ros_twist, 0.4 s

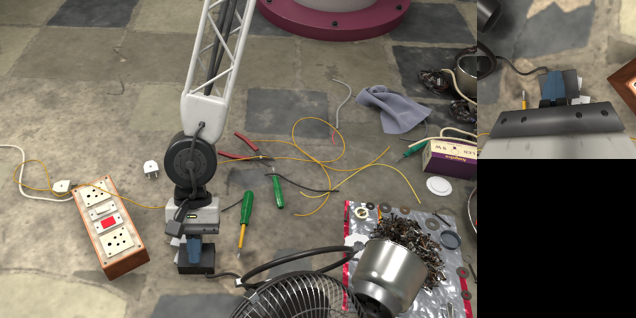R 549 -1006 54, 44 -36 -82, -64 -77 -1, 0. Camera 880 -1168 746, -50 41 -76, 64 77 -1

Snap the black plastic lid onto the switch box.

twist: {linear: {x: -0.032, y: 0.036, z: 0.031}, angular: {x: -0.15, y: -0.17, z: 0.00}}
gripper: {position: 0.016}
